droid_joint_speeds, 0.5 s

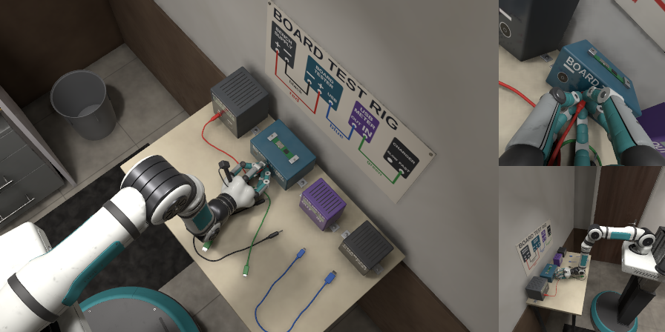R joints -15 83 93 -4 -68 108, 695 180 39, 90 31 -30, 22 -93 -29, 5, tips 0 -12 145, 13 -4 146, 6 9 145, -5 9 145, -9 -2 144. Torso joints 842. Base. Camera 384 -273 1369, 20 33 -92, 85 -53 -1

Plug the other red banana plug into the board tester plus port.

[-0.04, -0.08, 0.08, 0.11, 0.10, 0.00, 0.81, 0.000, -0.072, 0.037, 0.087, -0.027, 0.059, 0.055, 0.074, 0.057, -0.056, 0.076, 0.059, -0.085, -0.028, 0.057, 0.000, -0.001, 0.000, 0.000]
